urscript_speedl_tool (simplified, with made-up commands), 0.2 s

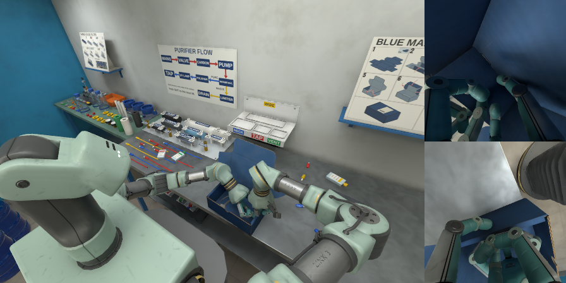R 141 719 458, 4 100 4, -100 3 8, 17, tips 0 -15 138, -17 -11 95, -12 7 147. L 129 757 474, 59 58 -56, -34 81 48, 17, tips 0 12 152, 17 -9 109, -17 -9 108. Base. Camera 784, -5 59 80, 100 8 0

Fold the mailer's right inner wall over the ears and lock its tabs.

right: speedl(in_tool([0.000, 0.000, 0.000, 0.00, 0.00, 0.00]), a=5)
right: rq_move(252)
right: set_thumb([0.000, 0.006, -0.004])
right: set_index([0.000, 0.000, 0.000])
right: set_middle([0.003, -0.008, -0.003])
left: speedl(in_tool([-0.003, -0.001, 0.000, 0.00, 0.00, 0.00]), a=5)
left: rq_move(230)
left: set_thumb([0.000, -0.016, -0.007])
left: set_index([0.000, 0.000, 0.000])
left: set_middle([0.000, 0.000, 0.000])
set_base([0.000, 0.000, 0.00])
